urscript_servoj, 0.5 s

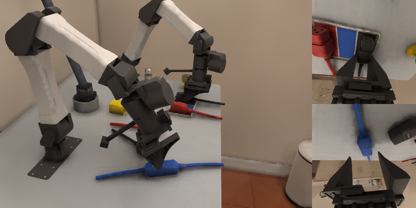R joints -2 -8 128 31 78 -25, 370 -291 862, 48 20 -86, -44 90 -4, 75. L joints 20 28 92 60 89 19, 378 167 822, 0 -1 -100, 2 100 -1, 29. Camera 523 -865 1358, -23 85 -48, 96 27 2
servoj([-0.0273, -0.1364, 2.2318, 0.5427, 1.3565, -0.4416]) # right
rq_move(1) # right
servoj([0.3492, 0.4888, 1.6101, 1.0420, 1.5567, 0.3251]) # left
rq_move(155) # left

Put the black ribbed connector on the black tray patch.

servoj([-0.0236, -0.1350, 2.2405, 0.5295, 1.3562, -0.4442]) # right
rq_move(45) # right
servoj([0.3491, 0.4933, 1.6153, 1.0270, 1.5568, 0.3251]) # left
rq_move(104) # left
